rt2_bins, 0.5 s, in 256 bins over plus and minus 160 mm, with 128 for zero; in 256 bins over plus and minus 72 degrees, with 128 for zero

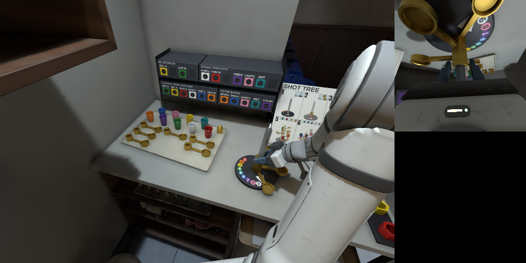R 459 -161 95, 55 41 -73, -59 80 0, 44. Base. Head -6 39. Camera 9 141 621, 77 -8 -63, -11 -99 0

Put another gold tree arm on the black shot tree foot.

0 106 120 149 126 131 131 153 128 128 128 128 128
